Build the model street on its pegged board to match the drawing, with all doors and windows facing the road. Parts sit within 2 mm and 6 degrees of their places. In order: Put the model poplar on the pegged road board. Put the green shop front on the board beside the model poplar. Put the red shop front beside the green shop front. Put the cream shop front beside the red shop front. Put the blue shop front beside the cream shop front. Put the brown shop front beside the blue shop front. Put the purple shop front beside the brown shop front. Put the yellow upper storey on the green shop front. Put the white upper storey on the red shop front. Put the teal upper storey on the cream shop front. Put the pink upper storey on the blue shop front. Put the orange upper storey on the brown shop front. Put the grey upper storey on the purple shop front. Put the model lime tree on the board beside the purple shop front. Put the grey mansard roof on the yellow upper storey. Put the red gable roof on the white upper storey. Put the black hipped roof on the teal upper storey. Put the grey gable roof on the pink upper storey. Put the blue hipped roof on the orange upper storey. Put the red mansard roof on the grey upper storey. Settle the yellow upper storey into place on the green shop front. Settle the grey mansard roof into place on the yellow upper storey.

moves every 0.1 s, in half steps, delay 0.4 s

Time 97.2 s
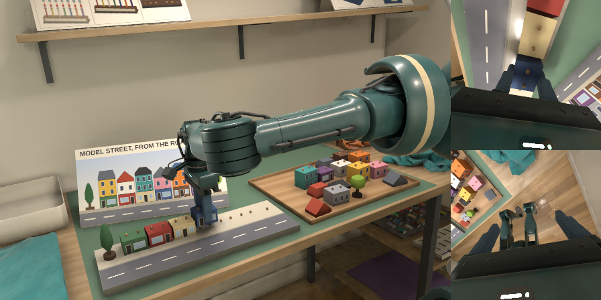C519 R681551507488599498599512504110e748516470 L478613459500600502457498590043e499545388

hold
hold
L500502500500500500512
hold
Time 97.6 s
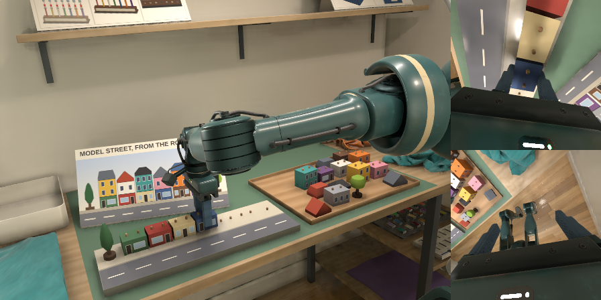C519 R681551507488599498599512504110e748516470 L478617460500600502458498591043e499544388

hold
hold
L500494500
L500474500
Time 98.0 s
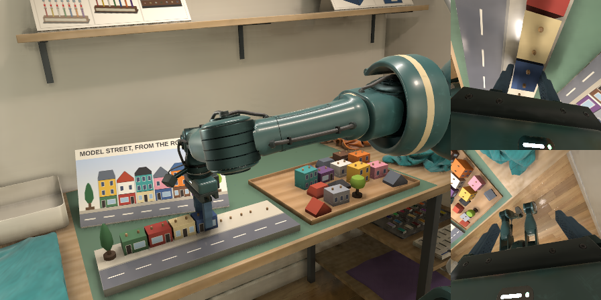C519 R681551507488599498599512504110e748516470 L478618460500600501458499591052e499544388

L500448500
L501422502
L504404505e503510495
L517402517
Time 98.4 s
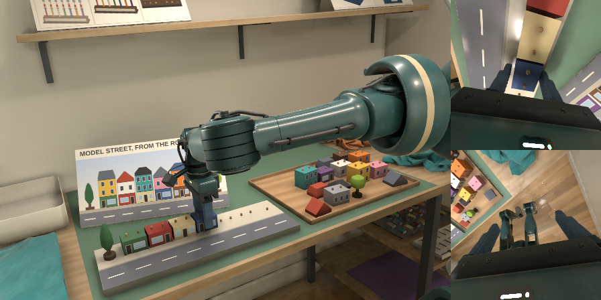C519 R681551507488599498599512504110e748516470 L478617459500600501458499591055e499544388

L536414532499500498500
L560446554499502498500
L576478566
L584498573
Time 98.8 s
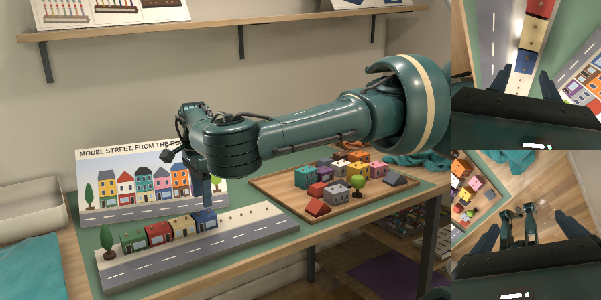C519 R681551507488599498599512504110e748516470 L479600460500600502458498591055e499545386

L584508573
L585510574
L585512574
L584510573500502500500
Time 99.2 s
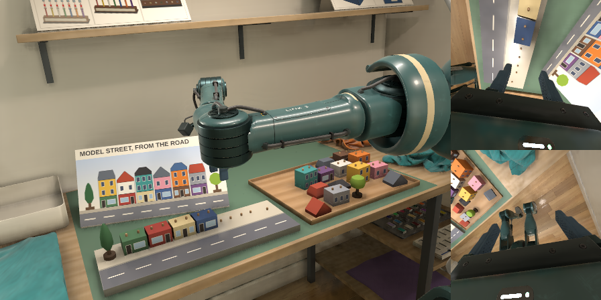C519 R681551507488599498599512504110e748516470 L492590471500600501459499591055e497543394

L583510571
L583510574
L583512574e514484596
L585510574502502499500e521484598
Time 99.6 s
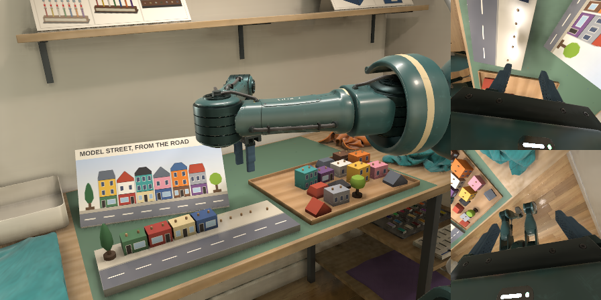C519 R681551507488599498599512504110e748516470 L510592486500600501459499591055e494539410

L584508573e528488597
L583510571500502500500e536492596
L583512571e544492597
L584510573
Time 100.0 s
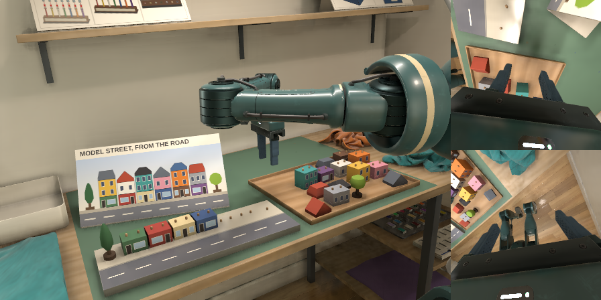C519 R681551507488599498599512504110e748516470 L527595501500600500459500591055e495537430

L584510573
L584510573500502500500
L584512573
L583510571
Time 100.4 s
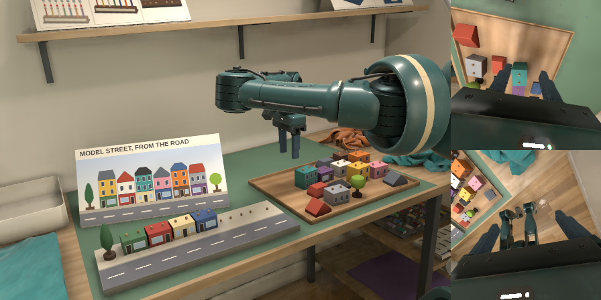C519 R681551507488599498599512504110e748516470 L545597516500600500460500592055e503534451

L583510574e583506571
L583510574e590502565
Re500498497 L584510573503502500500
L581512572
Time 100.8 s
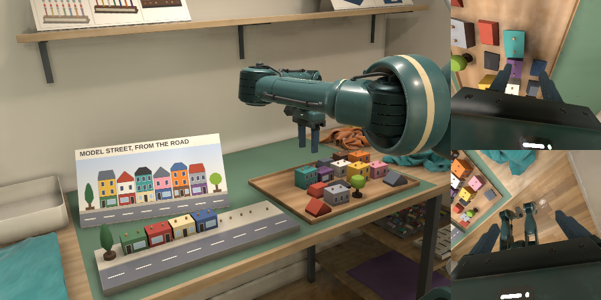C519 R681551507488599498599512504110e748516470 L562599531500600499461501592055e516536469

L580512571
L573528563
L565536560
L546542544
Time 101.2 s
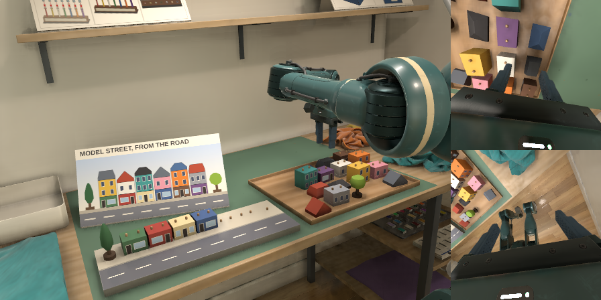C519 R681551508488599498599512504110e748516470 L580601546500600500462500592055e535537483

L529540528501502502500
L510528515
L502512506
hold
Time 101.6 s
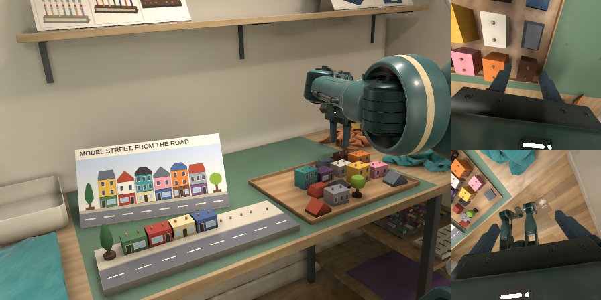C519 R681551507488599498599512504110e748515470 L595607559500600499462501592055e560543491

hold
hold
hold
L503512500
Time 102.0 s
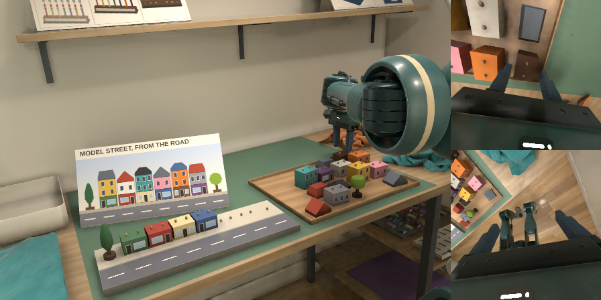C519 R681551507488599498599512504110e748515470 L598612562500600500463500593055e571547492

L506524500
L506536500
L501538502
L500534500
L500524500
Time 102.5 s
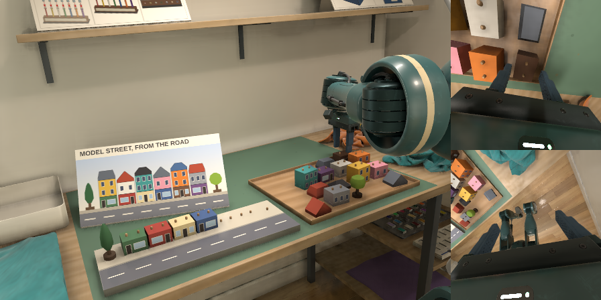C519 R681551507488599498599512504110e748515470 L598613562500600500463500593055e571548492

L500512500
hold
hold
L500500500
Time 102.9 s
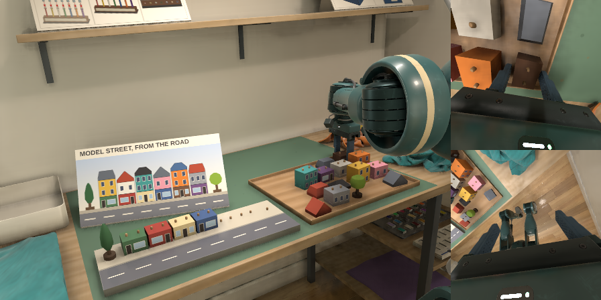C519 R681551507488599498599512504110e748515470 L598620562500600500462500593055e576552491

L500500500500500500460
L500500500500500500460
L500500500500500500460
L500500500500500500460
L500500500500500500490
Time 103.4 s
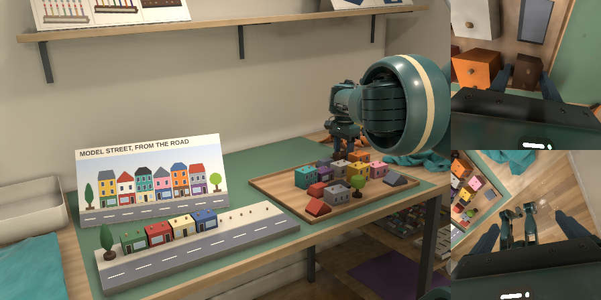C519 R681551507488599498599512504110e748515470 L598621562500600500463500593055e576553491

L500500500500500500490
L500500500500500500490
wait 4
L501474502
L500444500
L495416497
L487408488499498498500e438442501
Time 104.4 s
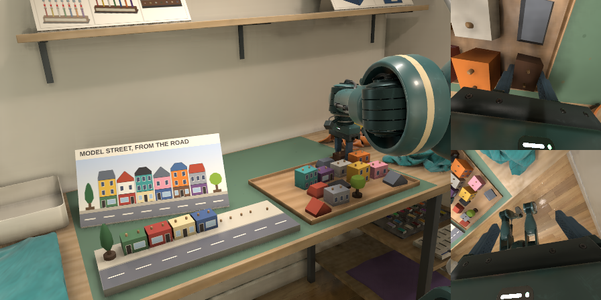C519 R681551507488599498599512504110e748515470 L598621562500600500463500593043e576553491

L468424469e405442495
L447452451
L432474437
L423484426
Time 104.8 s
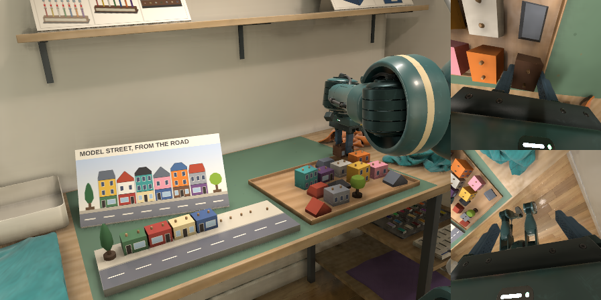C519 R681551507488599498599512504110e748515470 L598612562499600500463500593043e571548492

L418492420
L415494417499498498500e387486439
L415494417e398486435
L415494417e407490430
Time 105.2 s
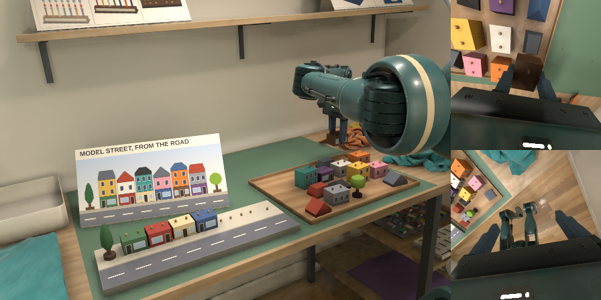C519 R681551507488599498599512504110e748515470 L589600553500600500462500592043e549538489

L414494419e415492423
L414492419498498501500
L414494419
L416492422
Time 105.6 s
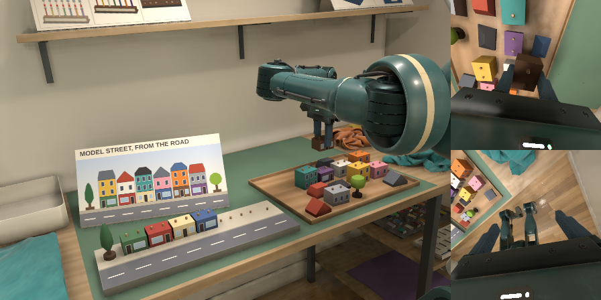C519 R681551507488599498599512504110e748515470 L574598538500600501461499592043e525535477

L414494419
L417494419497498500500
L415492420
L416492422
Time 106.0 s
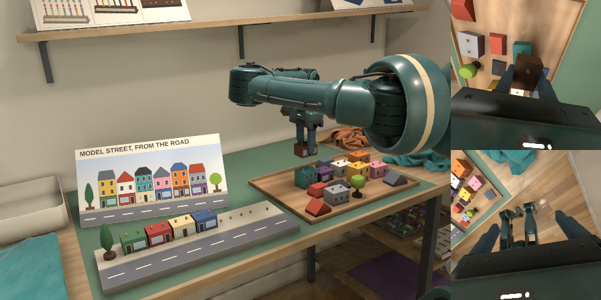C519 R681551507488599498599512504110e748515470 L554596520500600501460499592043e509534460

L415492420
L418492420
L418492420500498500500
L418494420
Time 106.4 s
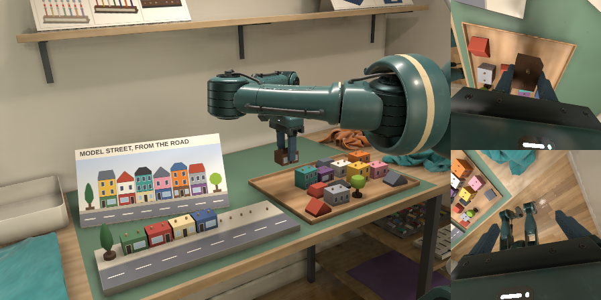C519 R681551507488599498599512504110e748515470 L537595503500600500460500591043e498536439

L416506422
L419526428
L431552441e516520433
L444576456498498501500
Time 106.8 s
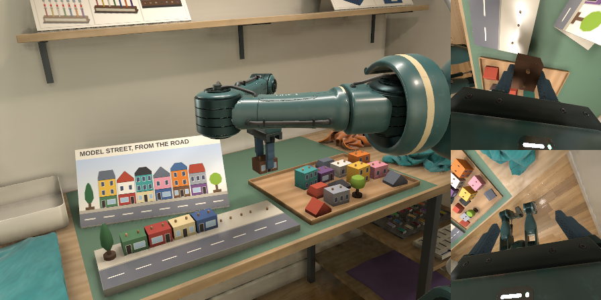C519 R681551507488599498599512504110e748515470 L519593487500600500459500591043e494539416

L461578473
L476568484
L488544492
L495520497
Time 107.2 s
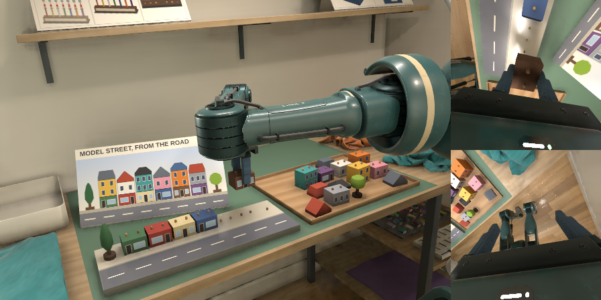C519 R681551507488599498599512504110e748515470 L503598472500600500459500591043e496542397

hold
hold
L489502494
L480504489503500500500
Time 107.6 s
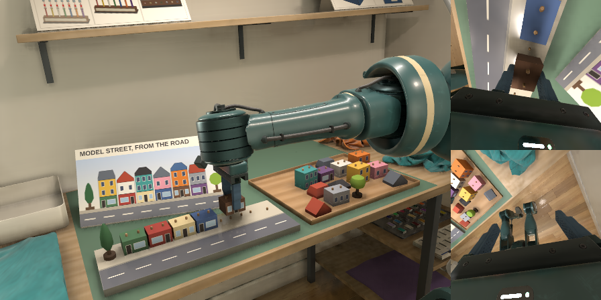C519 R681551507488599498599512504110e748516470 L497612468500600500458500591043e497543394

L477504488
L484502490
L490508495
L496514498
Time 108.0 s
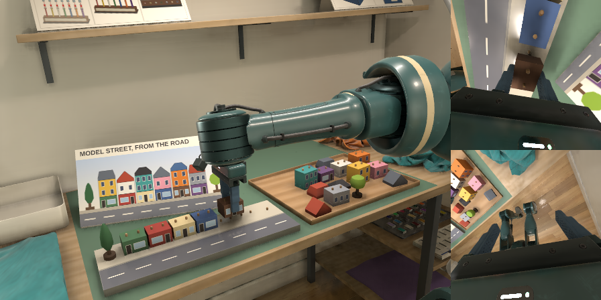C519 R681551508488599498599512504110e748516470 L495613467500600500458500591043e497543394

L500520500
L500520500
L500514500
hold
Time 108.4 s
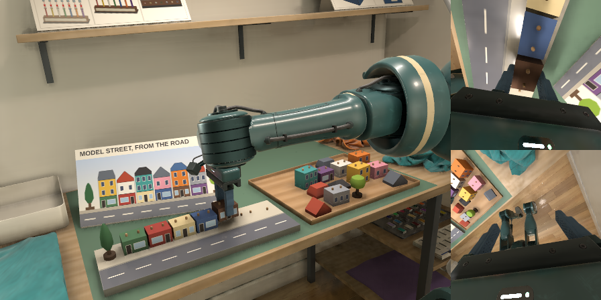C519 R681551507488599498599512504110e748516470 L492614466500600501458499591043e497543392

hold
L500502500500500500512
hold
hold
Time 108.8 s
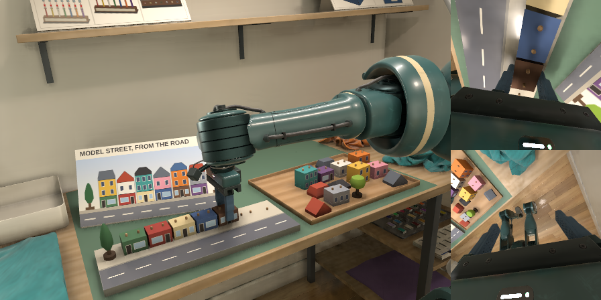C519 R681551507488599498599512504110e748516470 L492617466500600501458499591043e497543393

hold
L500486500
L500460500
L501432502e507508486
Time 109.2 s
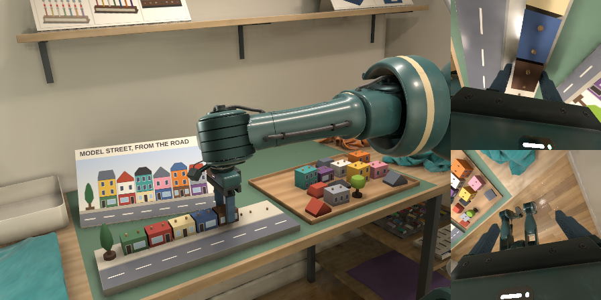C519 R681551507488599498599512504110e748516470 L492618466500600501458499591055e497543393

L504408505e504510489
L520404517
L543420534499498498500
L566444554
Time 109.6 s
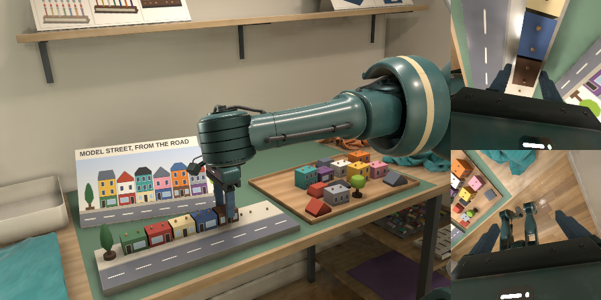C519 R681551507488599498599512504110e748516470 L492612466499600501458499591055e497543392

L579474564
L589496569500498500500
L591506572
L591508572500498500500
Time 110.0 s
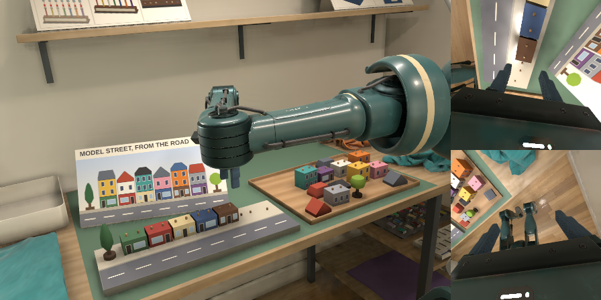C519 R681551507488599498599512504110e748515470 L498594471500600501457499590055e497543393

L590508570
L589506569499498498500e511480604
L590506570e518480606
L588506572502498499500e525482602
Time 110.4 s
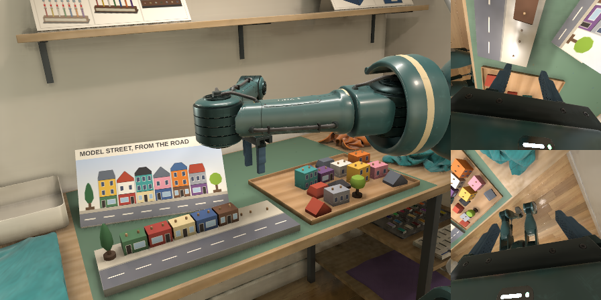C519 R681551507488599498599512504110e748515470 L516593485499600501456499590055e494540410

L589508569502498499500
L587506570
L590506570500498500500
L589512569
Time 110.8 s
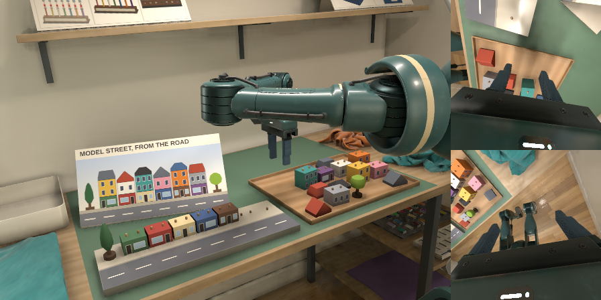C519 R681551507488599498599512504110e748515470 L535595499500600500455500589055e496536432

L589518569502498499500
L578536562e561510577
L566556552
L546566537501498502500
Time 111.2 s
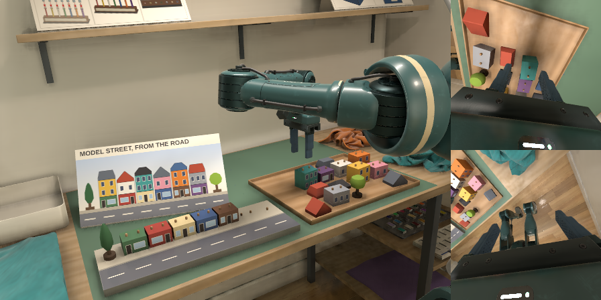C519 R681551507488599498599512504110e748515470 L551596512500600499454500589055e504534453

L528562523
L512544511
L503522503
hold
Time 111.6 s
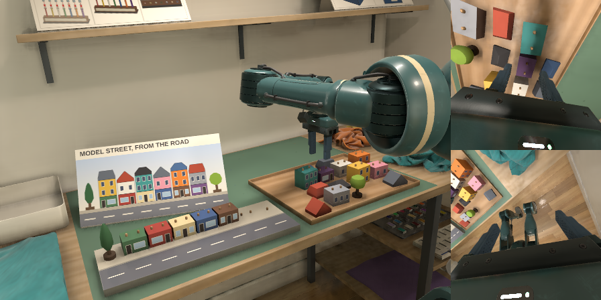C519 R681551507488599498599512504110e748515470 L569605525500600499453501588055e517537470

hold
hold
hold
hold
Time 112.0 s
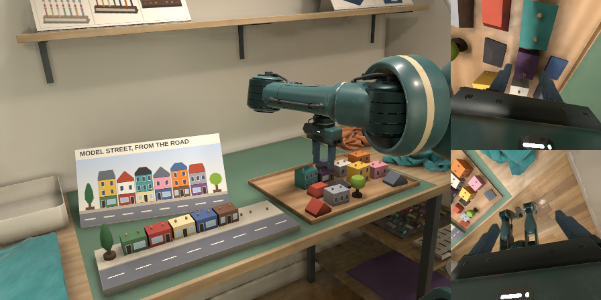C519 R681551507488599498599512504110e748515470 L572612528500600500452500588055e522541474

L498498501
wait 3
L500512497
L499524496
L499536496
L499536498
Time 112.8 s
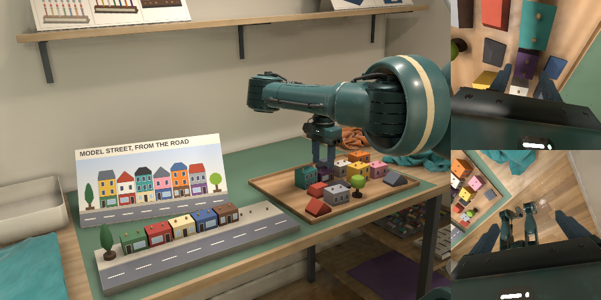C519 R681551507488599498599512504110e748515470 L571612528500600500452500588055e521541474

L500532500499500498500
L500522500
L500512500
hold
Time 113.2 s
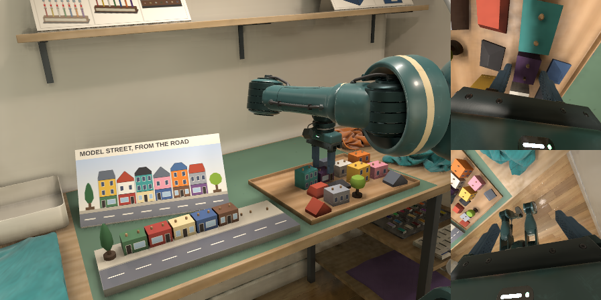C519 R681551507488599498599512504110e748515470 L571617527500600500452500588055e521543474

hold
L500500500500500500460
L500500500500500500460
L500500500500500500460
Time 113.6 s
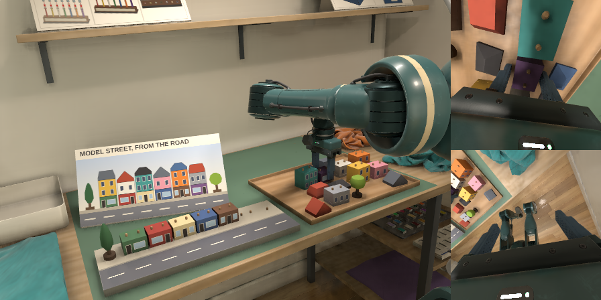C519 R681551507488599498599512504110e748515470 L571621527500600499452501588055e522546474

L500500500500500500460
L500500500500500500490
L500500500500500500490
L500500500500500500490
hold
